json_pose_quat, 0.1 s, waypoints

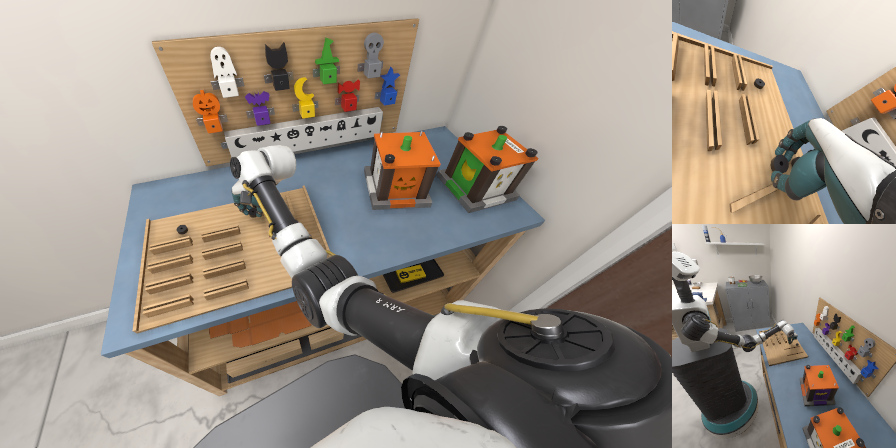R 646 -88 58, 0 0 -100, 79 61 0, 20, tips 15 27 124, 24 63 125, 6 62 125, -10 41 58, -21 41 52. Base. Head -29 49. Camera 79 -39 642, 55 -31 -77, -48 -88 2
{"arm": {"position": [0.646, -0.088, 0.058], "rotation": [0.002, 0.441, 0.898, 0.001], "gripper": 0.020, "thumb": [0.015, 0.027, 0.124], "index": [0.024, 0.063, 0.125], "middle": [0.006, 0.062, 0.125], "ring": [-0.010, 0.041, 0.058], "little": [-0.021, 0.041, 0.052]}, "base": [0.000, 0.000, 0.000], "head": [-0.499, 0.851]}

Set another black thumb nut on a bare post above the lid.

{"arm": {"position": [0.638, -0.101, 0.083], "rotation": [-0.001, 0.447, 0.895, 0.002], "gripper": 0.006, "thumb": [0.016, 0.038, 0.121], "index": [0.023, 0.057, 0.124], "middle": [0.006, 0.057, 0.123], "ring": [-0.011, 0.042, 0.056], "little": [-0.021, 0.040, 0.053]}, "head": [-0.500, 0.848]}
